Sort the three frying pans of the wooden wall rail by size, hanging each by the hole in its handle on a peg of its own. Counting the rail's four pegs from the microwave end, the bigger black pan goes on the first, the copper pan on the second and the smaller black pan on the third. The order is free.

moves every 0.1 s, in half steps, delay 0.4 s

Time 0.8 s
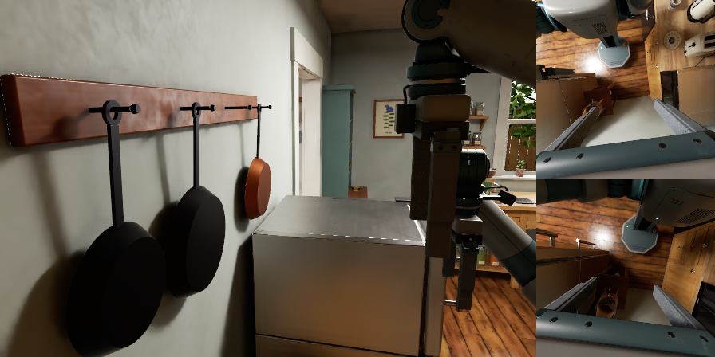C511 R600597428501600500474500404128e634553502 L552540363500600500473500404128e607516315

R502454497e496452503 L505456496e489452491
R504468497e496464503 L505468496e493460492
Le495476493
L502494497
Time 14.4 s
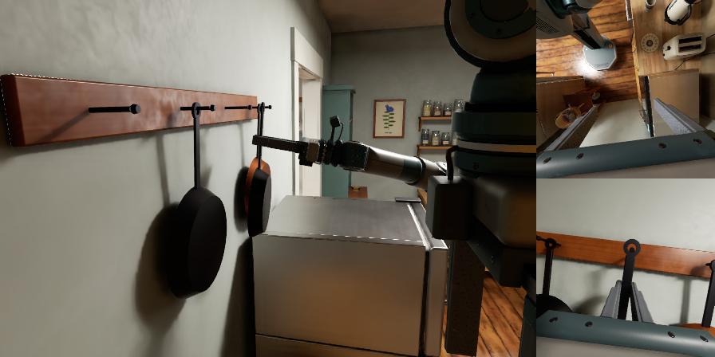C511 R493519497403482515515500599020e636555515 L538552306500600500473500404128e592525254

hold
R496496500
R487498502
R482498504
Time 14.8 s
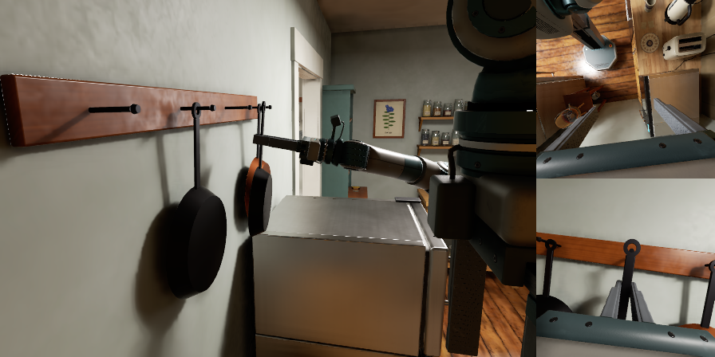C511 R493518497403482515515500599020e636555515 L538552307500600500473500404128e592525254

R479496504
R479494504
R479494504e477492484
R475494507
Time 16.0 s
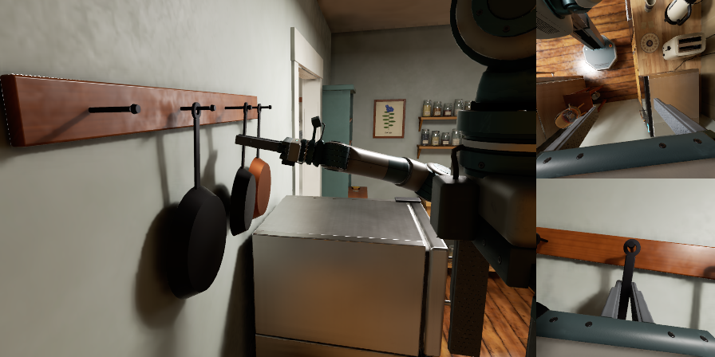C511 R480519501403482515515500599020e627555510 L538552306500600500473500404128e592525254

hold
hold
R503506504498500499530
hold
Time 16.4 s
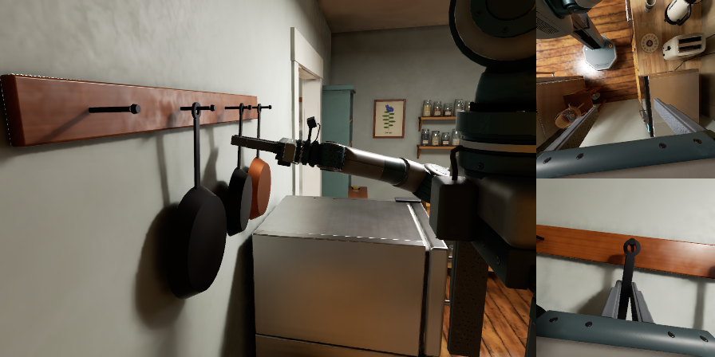C511 R478519501403482515515499599020e624555509 L538552306500600500473500404128e592525254

hold
hold
R507496495
R521496491
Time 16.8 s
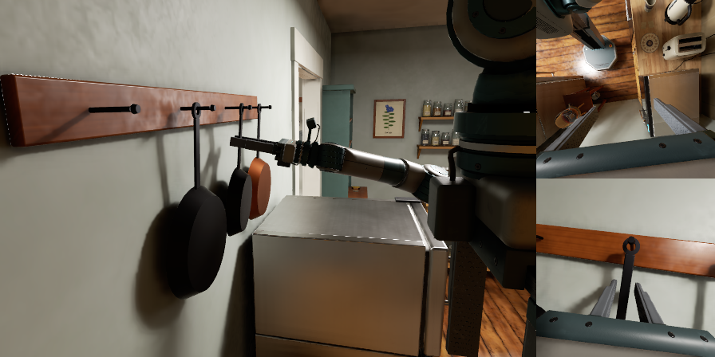C511 R478520502403482515515500599050e624556509 L538552306500600500473500404128e592525254

R539498483e523498513
R563498474e540500523
R576500463e546498524
R566502443e532500516
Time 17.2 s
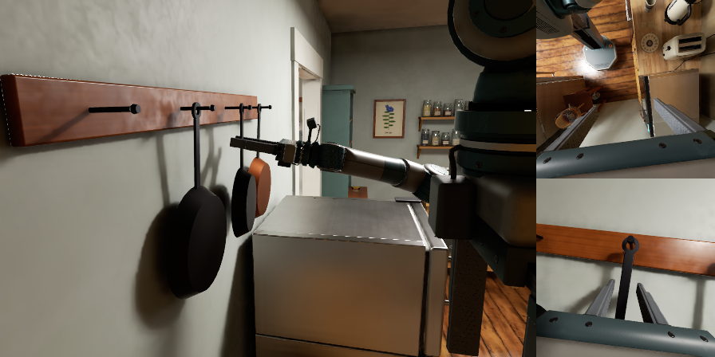C511 R478520502403483515515500599050e625555509 L538552306500600500473500404128e592525254

R543506423500498500500e506498501
R507512394e470494481
R478518373e443490463
R463520355500496500500e422486447
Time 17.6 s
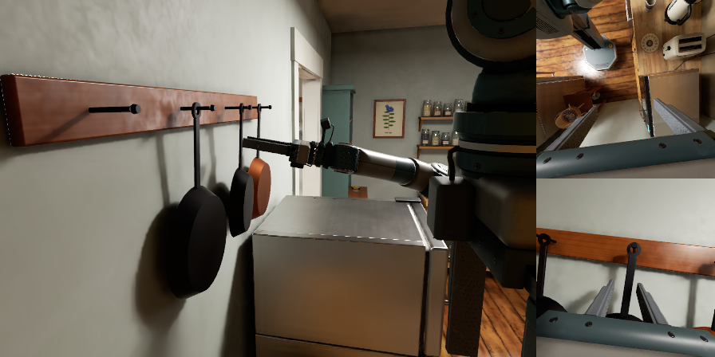C511 R489520497403483515515500599050e631555513 L538552306500600500473500404128e592525254

R461520349e417484439
R464518349e415484431
R467516351502498501500e414486424
R471514364e420490423
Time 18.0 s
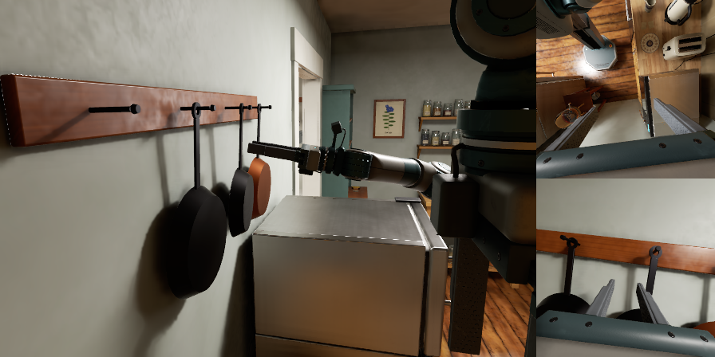C511 R490523479403483514514500599050e629554511 L538552307500600500473500404128e592525254

R474514380500498500500e430492428
R479512410500498500500e446496442
R485508437e462500458
R494504469e479502477
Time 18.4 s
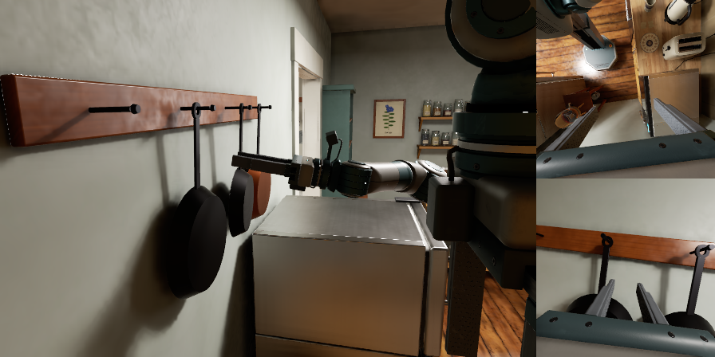C511 R482526452402482512513500599050e615551500 L538552306500600500473500404128e592525254

hold
hold
hold
hold
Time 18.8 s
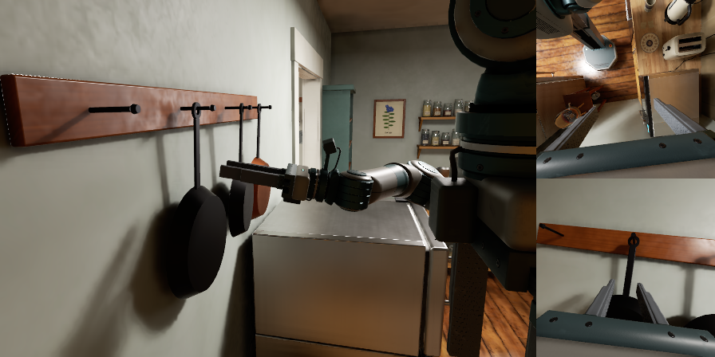C511 R478529436402483512512500599050e605549489 L538552306500600500473500404128e592525254

R504498500
R503498499
R502500501
R501500503
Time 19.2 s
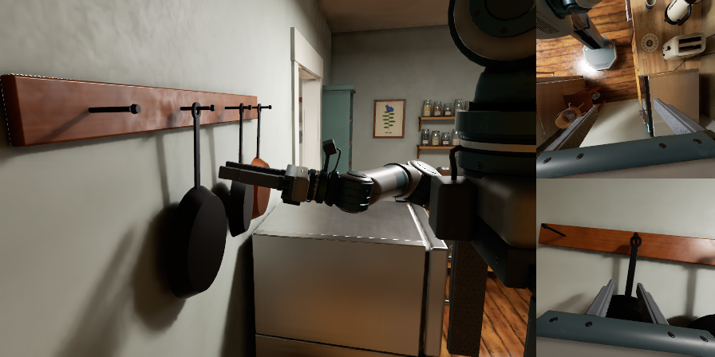C511 R478529436402482512512500599050e604549488 L538552306500600500473500404128e592525254

hold
R503498504
hold
hold
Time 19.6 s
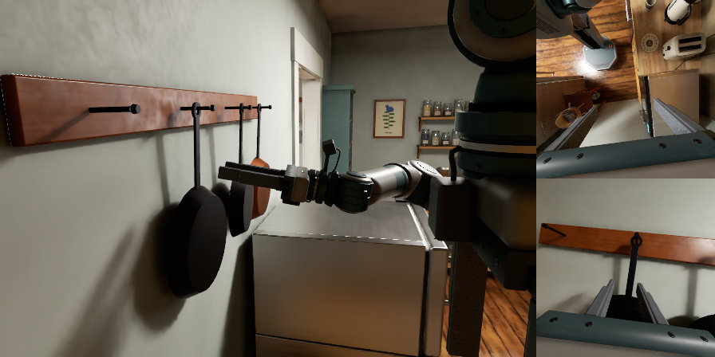C511 R478529436402483511512499599050e604549488 L538552306500600500473500404128e592525254

R489496508
R474494513
R457492519
R449494522e475510479
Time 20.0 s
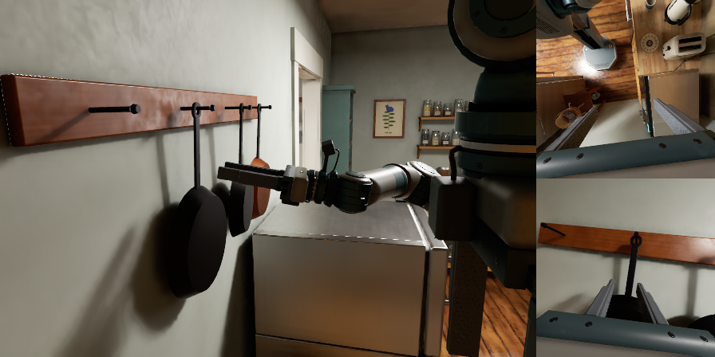C511 R477529436402482512512500599050e604550488 L538552306500600500473500404128e592525254

R444494521e472510473
R448494519e474510474
R456496517e474514476
R468498512e478512478
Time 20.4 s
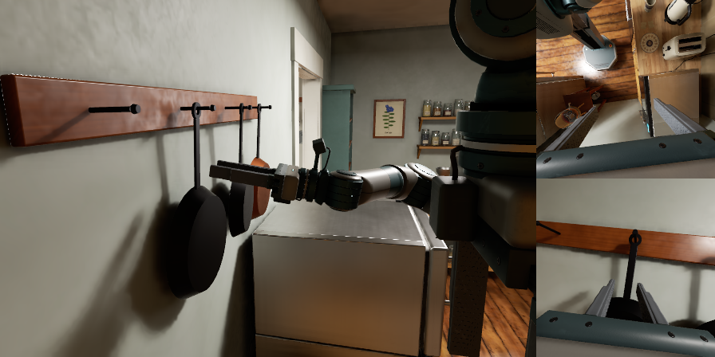C511 R472528438402483512512500599050e602551487 L538552306500600500473500404128e592525254

R481498510
R494498506
hold
hold
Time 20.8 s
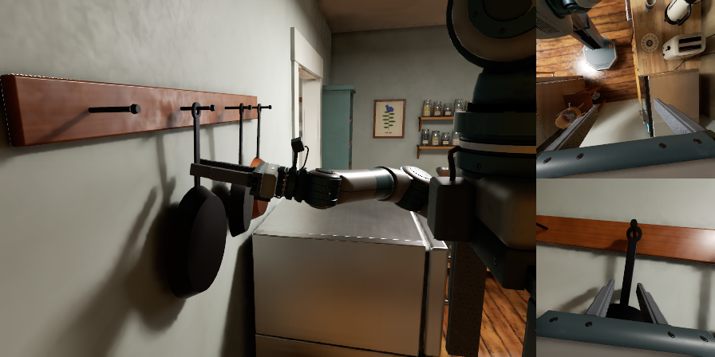C511 R463528441402483511512500599050e598552482 L538552306500600500473500404128e592525254

hold
hold
R505498503
hold
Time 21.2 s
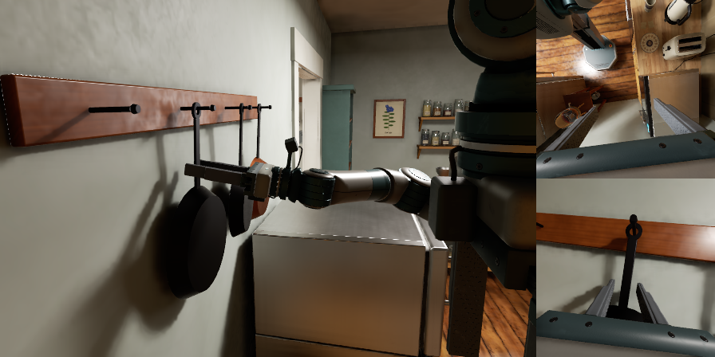C511 R460528442402482511512499599050e597553481 L538552306500600500473500404128e592525254

R506498506
hold
hold
hold
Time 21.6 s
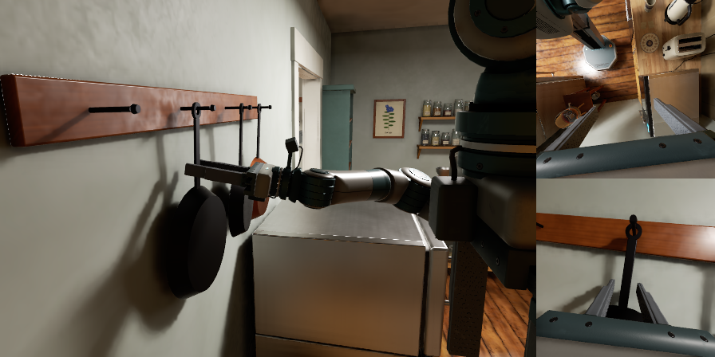C511 R460528442402482512512500599050e597553481 L538552306500600500473500404128e592525254

R504498500500500500460
R504498500500500500460
R504498500500500500460
R504496505499500502480
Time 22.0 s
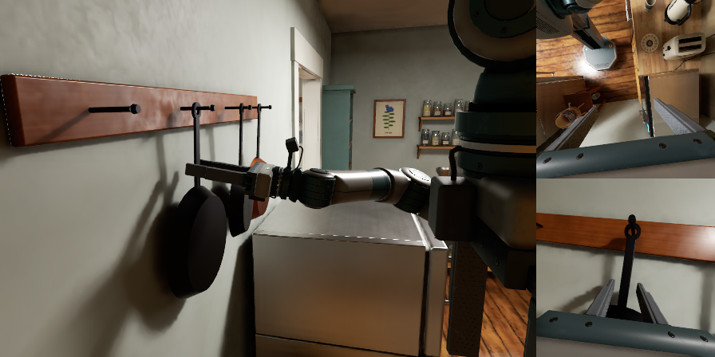C511 R460528442402482512512500599050e597553481 L538552306500600500473500404128e592525254

hold
R505490503
R507486504
R513484501498500499500
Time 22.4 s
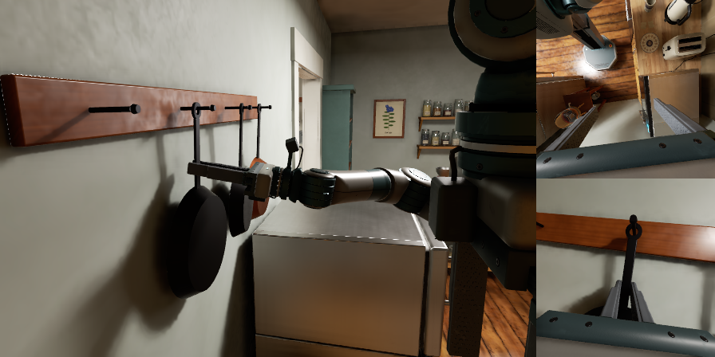C511 R460528442402483511512499599021e597553481 L538552306500600500473500404128e592525254

R522484498
R527486497
R528486495
hold
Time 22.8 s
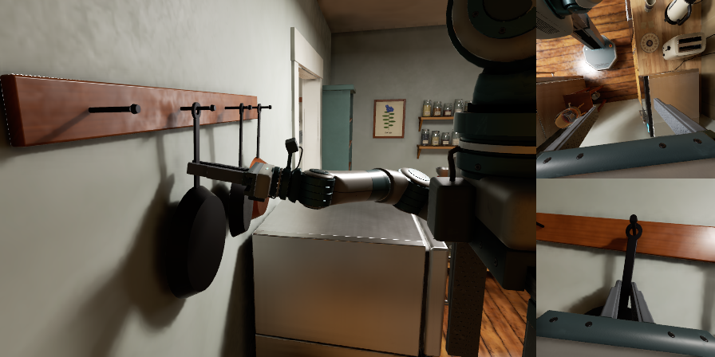C511 R460528442402482511511499599021e597553481 L538552306500600500473500404128e592525254

hold
R506488501
hold
hold
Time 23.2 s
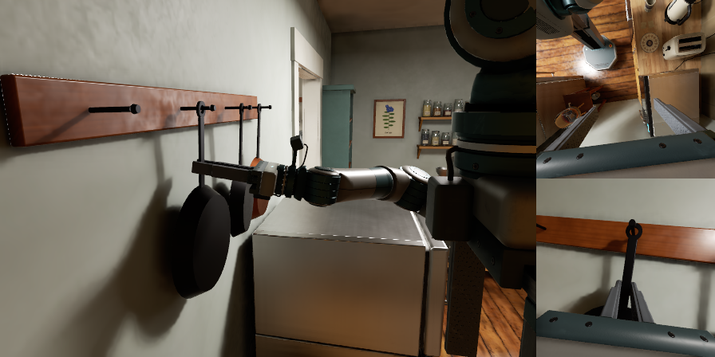C511 R463527441402483511511500599021e599552483 L538552306500600500473500404128e592525254

hold
hold
R509490500
R510488499
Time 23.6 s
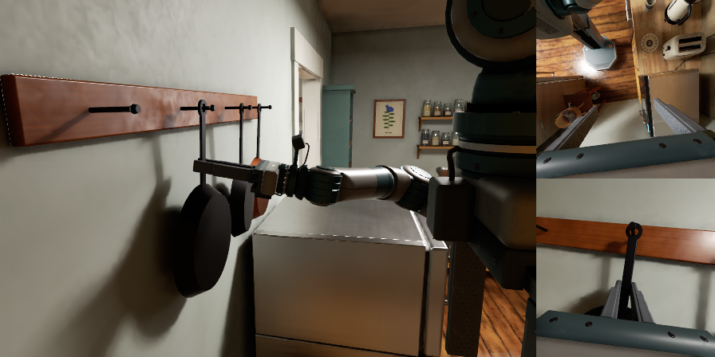C511 R463527441402483511511500599021e599551483 L537552306500600500473500404128e592525254

hold
hold
R506492501
hold
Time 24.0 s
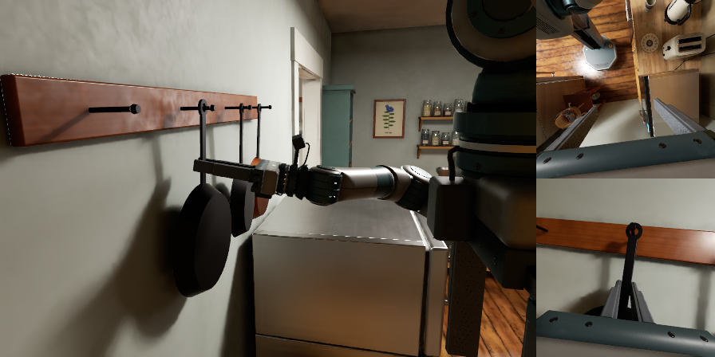C511 R464526441402483511511500599021e599551483 L538552306500600500473500404128e592525254

hold
R514494499
R523496497
R531496494e505498507
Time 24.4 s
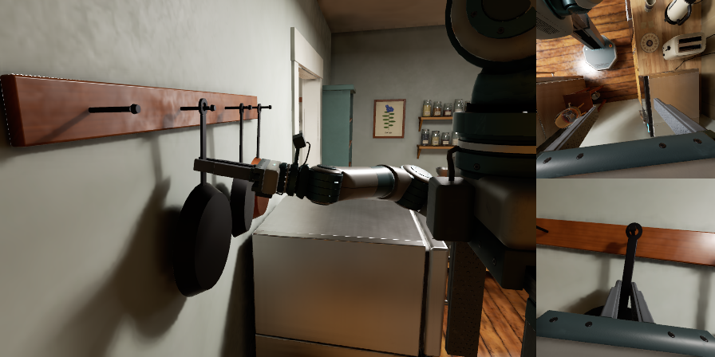C511 R464526441402483511511500599021e599551483 L538552306500600500473500404128e592525254

R532494493e506496506
R533492491e506496506
R534494492e506500506
R540492490e508500509
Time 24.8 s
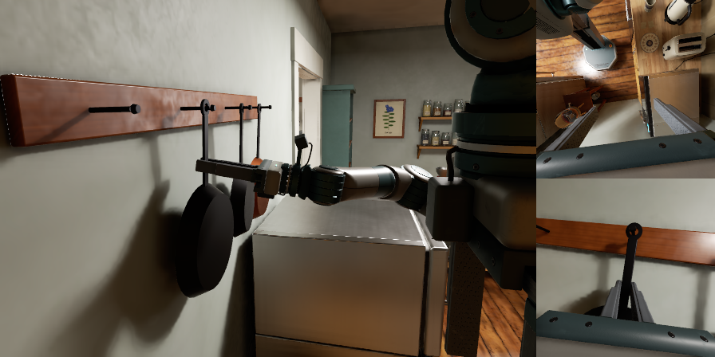C511 R465527440402483511511500599021e599551483 L538552306500600500473500404128e592525254

R545494489e512498511
R556492479e511492509
R560492463e508490502
R543492437e489488475
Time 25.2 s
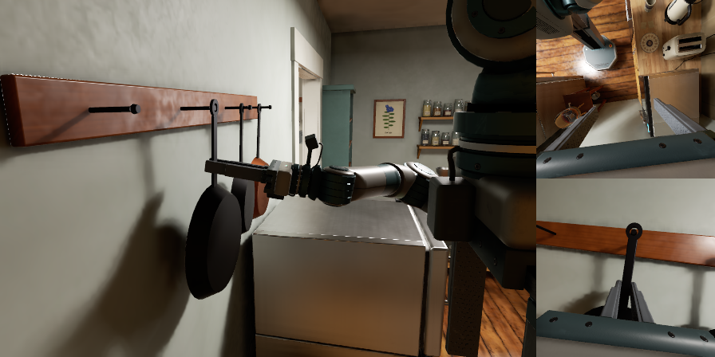C511 R470527439402483511511500599021e602550485 L538552306500600500473500404128e592525254

R518494411e466488446
R489496386e446490417
R472498371e436492397
R466500366e436496386
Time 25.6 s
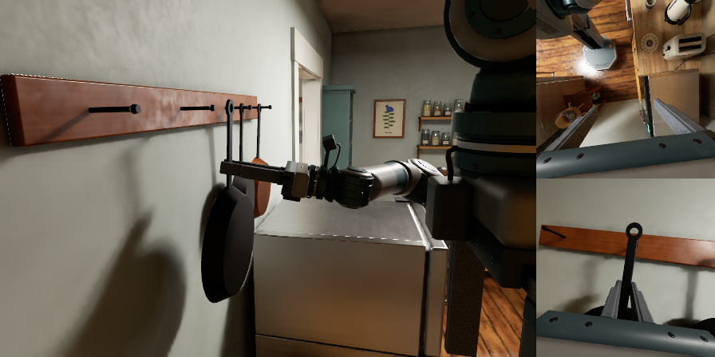C511 R478527435402483511511500599021e605548488 L538552306500600500473500404128e592525254

R468498365e441498381
R472498367e445502377
R474496371e449506375
R476496376e456510374
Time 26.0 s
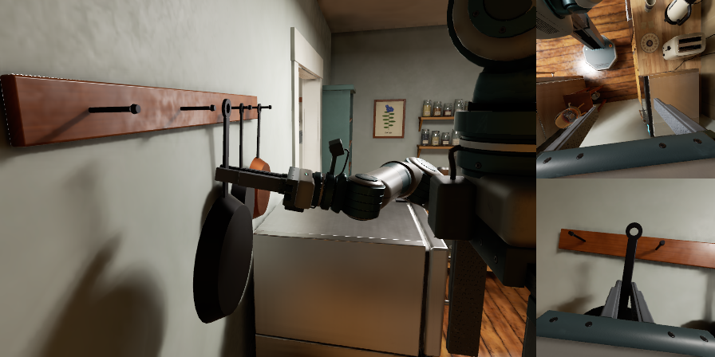C511 R477527415402483511512500599021e598545476 L538552306500600500473500404128e592525254

R475496385e463512378
R469496409e477506390
R465496436e487502405
R461494471e490506432
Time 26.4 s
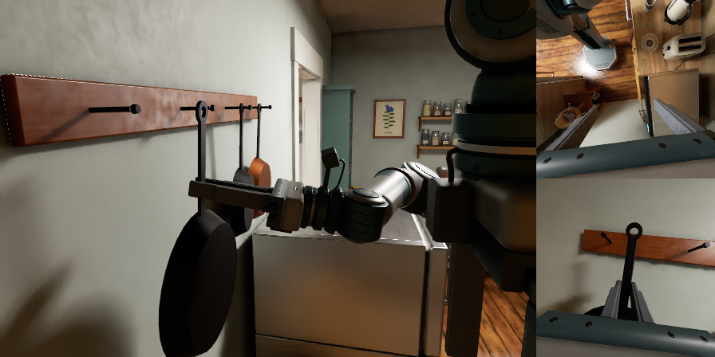C511 R470528391402483512512500599021e589545455 L538552306500600500473500404128e592525254

R465490496e491512456
R475490511e490514474
R488492514
R499492511
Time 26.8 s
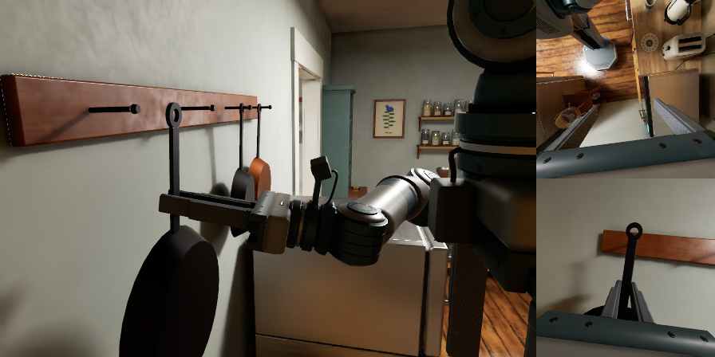C511 R463529375402483511512500599021e584545435 L537552305500600500473500404128e592525254

R503492506
hold
hold
R505492503
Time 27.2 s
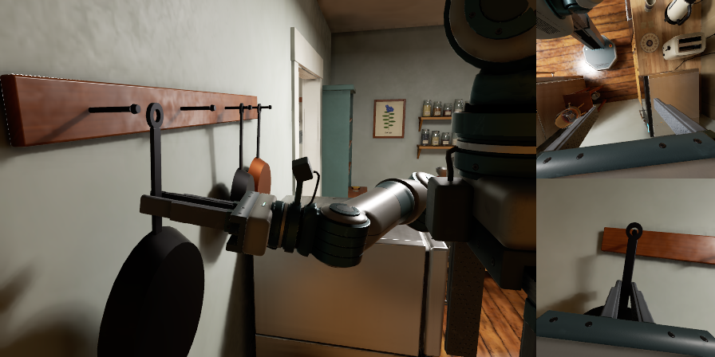C511 R458529375402483511511500599021e583546430 L538552306500600500473500404128e592525254

hold
hold
hold
hold
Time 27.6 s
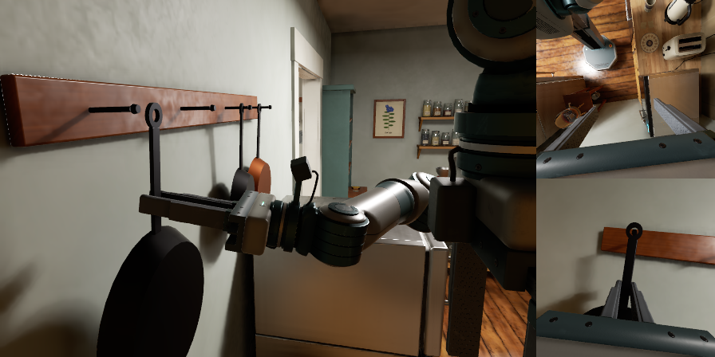C511 R458529375402483511511500599021e583546430 L538552306500600500473500404128e592525254

hold
R507492504
hold
hold
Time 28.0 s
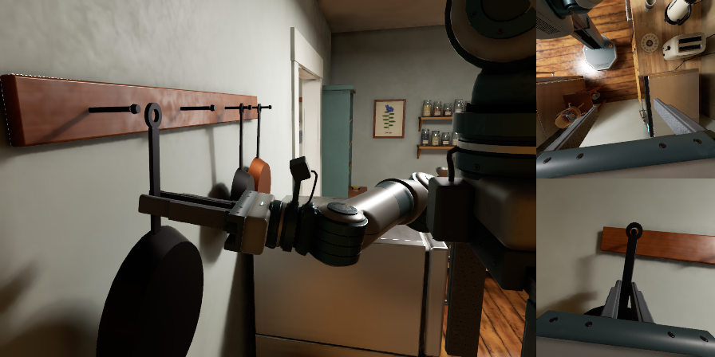C511 R457529375402483511511500599021e583547430 L538552306500600500473500404128e592525254

hold
R503488504
R496482503
R495480502
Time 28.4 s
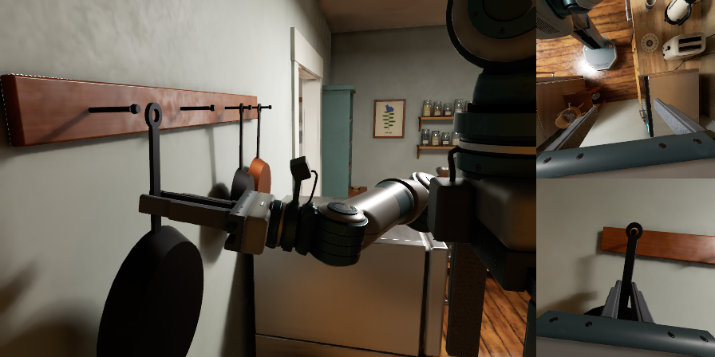C511 R458529375402483511511500599021e583546430 L538552306500600500473500404128e592525254

R493480501
R491486504
R489488508
R485492510
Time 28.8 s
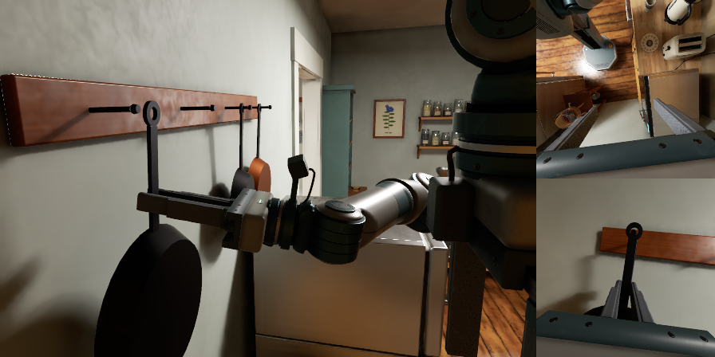C511 R456528376402483511511500599021e583547430 L538552306500600500473500404128e592525254

R482492511
R477492512
R473494512
R469494515
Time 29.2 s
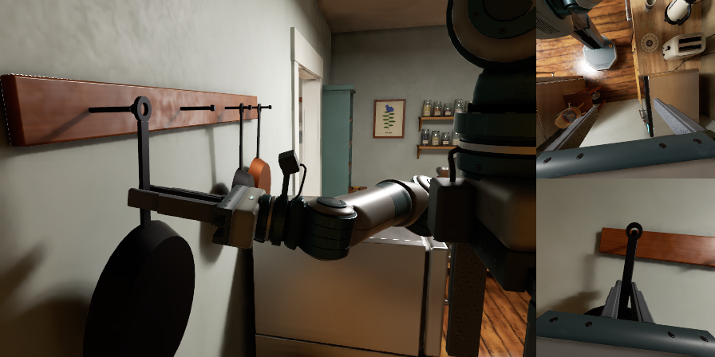C511 R454527376402483511511500599021e582548427 L538552306500600500473500404128e592525254

R469496515
R477500512
R487504511
hold
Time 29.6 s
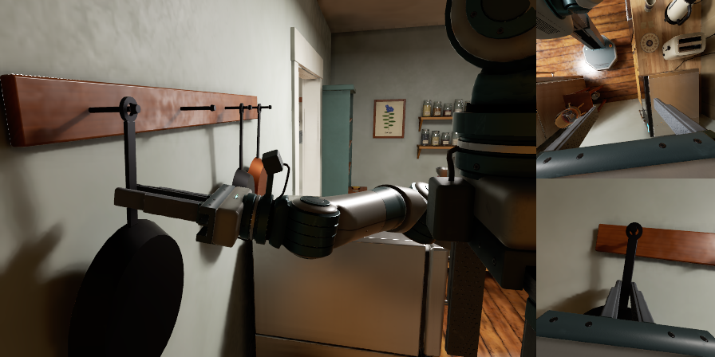C511 R448527377402483511511500599021e581550424 L538552306500600500473500404128e592525254

R504498505
hold
R505498503499500502500
hold
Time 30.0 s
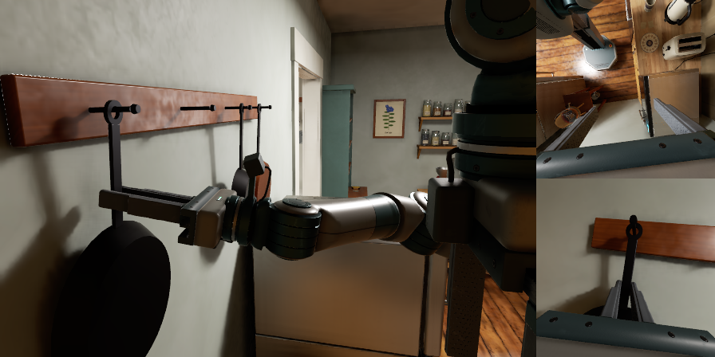C511 R443528379402482511511500599021e579554420 L537552306500600500473500404128e592525254

R504498505
hold
R509502505498500499530
hold
